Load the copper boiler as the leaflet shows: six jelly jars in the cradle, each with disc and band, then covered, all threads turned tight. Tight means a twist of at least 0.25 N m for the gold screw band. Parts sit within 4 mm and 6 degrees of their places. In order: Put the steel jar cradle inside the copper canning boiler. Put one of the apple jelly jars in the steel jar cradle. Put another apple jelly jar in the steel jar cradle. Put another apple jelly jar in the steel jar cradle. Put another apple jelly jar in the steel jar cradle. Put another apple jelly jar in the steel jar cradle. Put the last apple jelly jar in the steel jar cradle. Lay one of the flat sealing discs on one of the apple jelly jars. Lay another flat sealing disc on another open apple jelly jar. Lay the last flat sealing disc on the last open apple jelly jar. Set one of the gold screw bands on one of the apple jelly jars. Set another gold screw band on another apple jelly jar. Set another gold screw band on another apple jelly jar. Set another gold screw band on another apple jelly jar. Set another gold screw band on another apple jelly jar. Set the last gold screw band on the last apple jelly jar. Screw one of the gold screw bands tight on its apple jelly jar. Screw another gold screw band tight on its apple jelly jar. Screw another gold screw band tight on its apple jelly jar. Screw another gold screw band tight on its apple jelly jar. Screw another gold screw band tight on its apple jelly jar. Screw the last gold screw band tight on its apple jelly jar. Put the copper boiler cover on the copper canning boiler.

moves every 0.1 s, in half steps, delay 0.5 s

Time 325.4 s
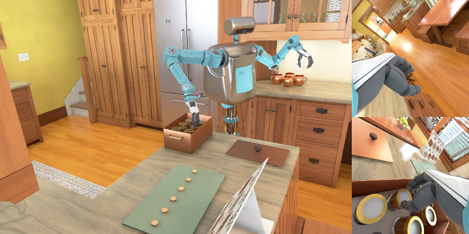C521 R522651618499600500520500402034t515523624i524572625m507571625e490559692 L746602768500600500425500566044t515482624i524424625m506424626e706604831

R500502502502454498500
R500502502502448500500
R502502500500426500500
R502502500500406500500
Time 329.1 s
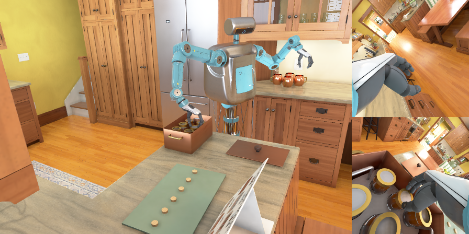C521 R522653618501600498589498455035t512521624i525571625m507571624e508547663 L747603769500600500425500566044t515482624i524424625m506424626e706604831

R494506504504524500500i500498500
R496504506504520500500t502502499
Ri501499500
Rt498500500m500501501
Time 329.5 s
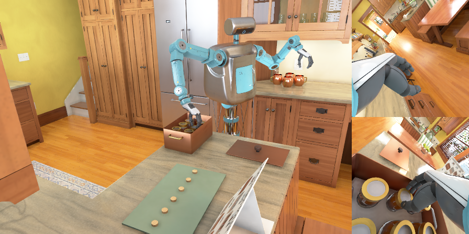C521 R522653618501600498557498418035t515522625i523572626m506571625e501545673 L747603769500600500425500566044t515482624i524424625m506424626e706604831

R496508502t496499500
Rm500501500
hold
Rt499499500
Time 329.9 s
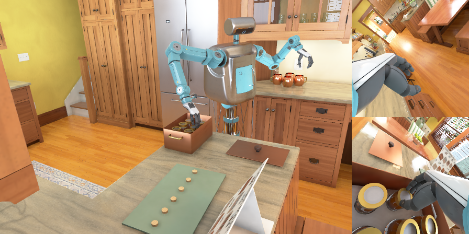C521 R522653618500600499542498409033t519523625i523571626m506572626e494551684 L747602768500600500425500566044t515482624i524424625m506424626e706604831

Re504494492
hold
Rm501500500
Re504496490
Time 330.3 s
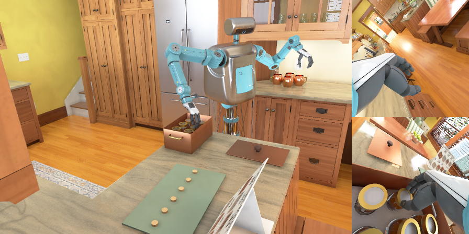C521 R522653619500600499541499409034t516523624i524571626m506572626e494552685 L747602768500600500425500566044t515482624i524424625m506424626e706604831

hold
hold
Rm500499500
Ri500501500m499499500
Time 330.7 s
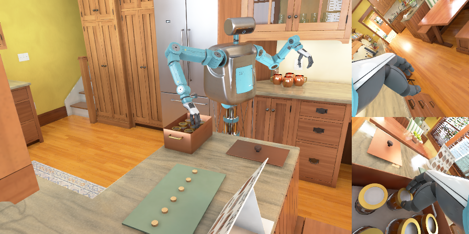C521 R522653619500600499541499409034t515522624i524571626m506572626e494551684 L747602768500600500425500566044t515482624i524424625m506424626e706604831

Re504496492
Re504496492
R500506502e504496492
R504506502i500501500m500499500e506496488
hold
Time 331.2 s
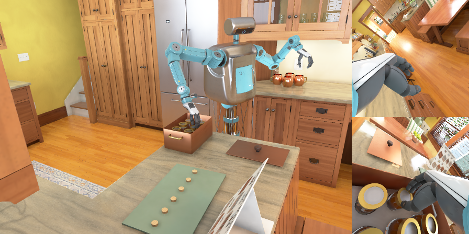C521 R522653619500600499541499409034t515522624i524571626m507572625e494550684 L747602768500600500425500566044t515482624i524424625m506424626e706604831

R506504502m500499500
R504494504m500499500
R502478504
R474476513500490500500
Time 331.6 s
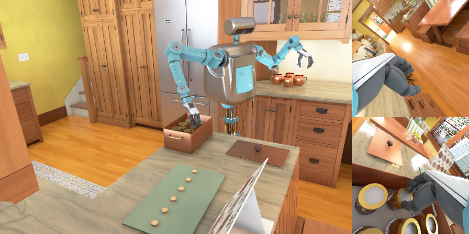C521 R522653619500600499541499409034t515522624i524571625m506572625e495550683 L746602768500600500425500566044t515482624i524424625m506424626e706604831

R439488531500474500500
R415498544500464500500m500501500
R411500546500460500500e479520546
R437500533500440500500e486528518
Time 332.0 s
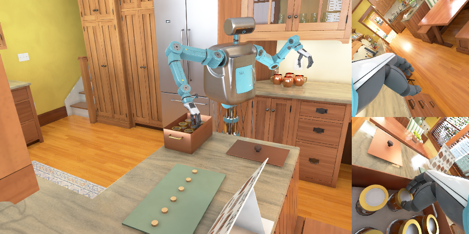C521 R523653619500600500541500409034t515522624i524571625m506571625e495549683 L746602768500600500425500566044t515482624i524424625m506424626e706604831

R474502515502414500500e497538474
R496502502502396500500
R502500498502390500500
R502500498500388502500
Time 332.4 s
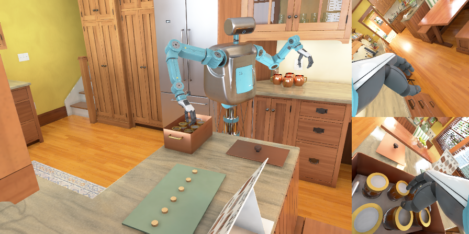C521 R512649624500600499554500416034t515522624i524572625m506571625e494547689 L746602768500600500425500566044t515482624i524424625m506424626e706604831

R502502500500388502500
R504502498502390500500
R504502498502390500500
R504512498500420500500
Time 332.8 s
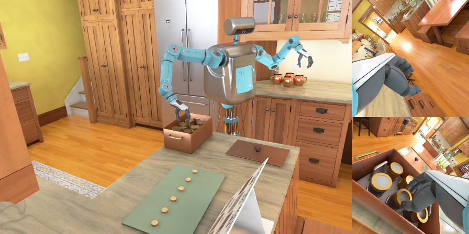C521 R504649629500600499591499459035t515522624i524572625m506572625e492554687 L746602768500600500425500566044t515482624i524424625m506424626e706604831

R502528498
R502528500500524500500
R500520500500576502500e482494526
R500518498500604502500t501503500
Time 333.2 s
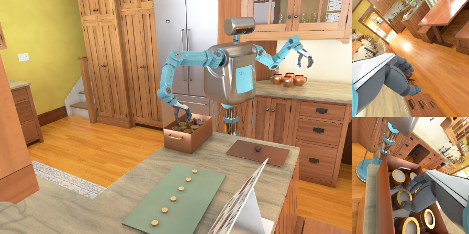C521 R504649629500600499593500537035t515522624i524572625m506572625e497562672 L746602768500600500425500566044t515482624i524424625m506424626e706604831

R498518496500614502500t501507499i500499500m500499500
R498518498500616502500t501511498i500497500m500497499
R498518498500616502500t501510498
R498518498502616502500m500497500
